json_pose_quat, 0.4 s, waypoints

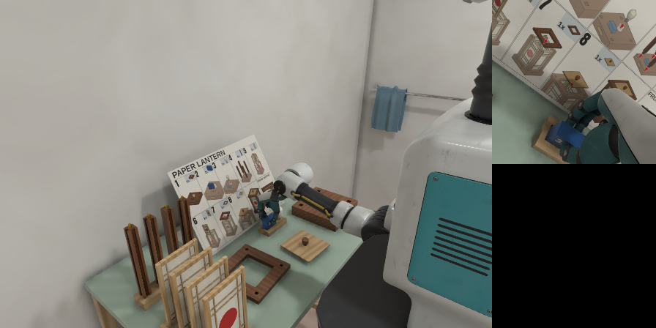R 561 -310 46, 0 0 -100, 100 1 0, 19, tips 15 30 125, 24 64 126, 6 64 126, -10 40 66, -21 39 59. Base. Camera -28 454 714, 60 -67 -43, -76 -65 -4
{"arm": {"position": [0.561, -0.310, 0.046], "rotation": [0.002, 0.704, 0.710, 0.000], "gripper": 0.019, "thumb": [0.015, 0.030, 0.125], "index": [0.024, 0.064, 0.126], "middle": [0.006, 0.064, 0.126], "ring": [-0.010, 0.040, 0.066], "little": [-0.021, 0.039, 0.059]}, "base": [0.000, 0.000, 0.000]}

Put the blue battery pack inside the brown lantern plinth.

{"arm": {"rotation": [-0.001, 0.707, 0.707, 0.000], "gripper": 0.002, "thumb": [0.017, 0.052, 0.117], "index": [0.022, 0.053, 0.122], "middle": [0.006, 0.054, 0.121], "ring": [-0.010, 0.040, 0.063], "little": [-0.021, 0.039, 0.056]}, "base": [0.000, -0.001, 0.000]}
